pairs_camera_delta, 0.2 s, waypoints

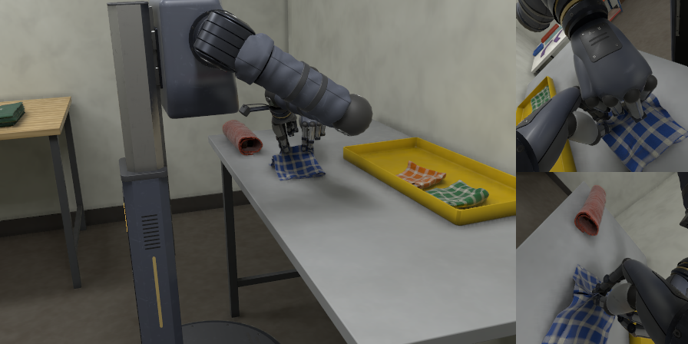R 83 -72 1653, 25 90 36, -6 -36 93, 0, tips 14 36 125, 24 48 125, 7 52 127, -10 43 56, -22 42 51. L 149 -76 1655, 0 95 31, -4 -31 95, 0, tips 16 -35 124, 24 -49 125, 6 -50 126, -10 -43 56, -22 -42 51. Base. Camera 530, -4 -95 -32

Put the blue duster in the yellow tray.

R: position x=-2 y=-45 z=-15 rotation rx=+0.5 ry=+0.6 rz=-1.8 thumb thumb_x=+7 thumb_y=+43 thumb_z=-24 index index_x=-7 index_y=-20 index_z=-10 middle middle_x=-3 middle_y=-23 middle_z=-14 ring ring_x=+0 ring_y=+0 ring_z=+0 little little_x=+0 little_y=+0 little_z=+0 | L: position x=-1 y=-44 z=-15 rotation rx=-0.2 ry=+1.0 rz=-3.0 thumb thumb_x=+5 thumb_y=-42 thumb_z=-23 index index_x=-7 index_y=+20 index_z=-11 middle middle_x=-2 middle_y=+21 middle_z=-13 ring ring_x=-1 ring_y=+0 ring_z=+0 little little_x=+1 little_y=+1 little_z=+0 | base forward=+0 left=+0 turn_left=+0.0
